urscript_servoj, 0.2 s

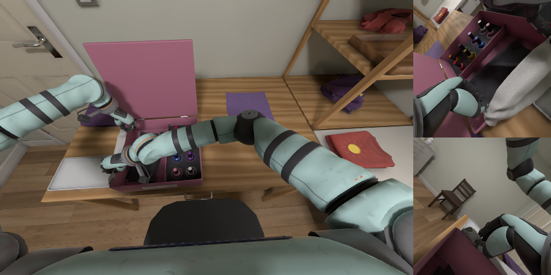R joints 80 -1 -86 80 57 -22 27, 295 310 109, -1 41 -91, -3 91 41, 0, tips 15 37 102, 18 49 105, 4 49 104. L joints 57 68 -55 94 117 -90 -26, 473 317 109, -2 41 -91, -3 91 41, 0, tips 13 -41 101, 14 -47 105, 4 -46 104. Torso joints 257. Base. Head -3 52. Camera 124 -1 589, 52 -3 -85, -5 -100 1
servoj([1.3940, -0.0255, -1.5014, 1.3884, 1.0032, -0.3868, 0.4640]) # right
rq_move(255) # right
set_thumb([0.015, 0.037, 0.102]) # right
set_index([0.018, 0.049, 0.105]) # right
set_middle([0.004, 0.049, 0.104]) # right
servoj([0.9864, 1.1944, -0.9623, 1.6474, 2.0484, -1.5769, -0.4624]) # left
rq_move(255) # left
set_thumb([0.013, -0.041, 0.101]) # left
set_index([0.014, -0.047, 0.105]) # left
set_middle([0.004, -0.046, 0.104]) # left
set_torso([0.257])
set_base([0.000, 0.000, 0.0000])
set_head([-0.0539, 0.9079])

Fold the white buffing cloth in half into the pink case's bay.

servoj([1.4082, 0.0060, -1.5334, 1.4277, 1.0365, -0.4396, 0.4867]) # right
set_thumb([0.016, 0.052, 0.094]) # right
set_index([0.017, 0.035, 0.099]) # right
set_middle([0.004, 0.043, 0.102]) # right
servoj([0.9455, 1.1569, -0.9369, 1.6290, 2.0471, -1.5119, -0.5098]) # left
rq_move(254) # left
set_thumb([0.016, -0.054, 0.095]) # left
set_index([0.016, -0.032, 0.098]) # left
set_middle([0.004, -0.041, 0.102]) # left
set_base([0.000, 0.000, -0.0001])
set_head([-0.0559, 0.9075])
